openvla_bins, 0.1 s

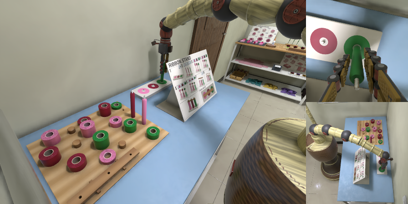R 67 -220 1001, -5 83 55, 44 -48 76, 30. Base. Camera 1262, 5 -83 -55

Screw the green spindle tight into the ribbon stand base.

128 128 128 130 91 103 57 128 128 128
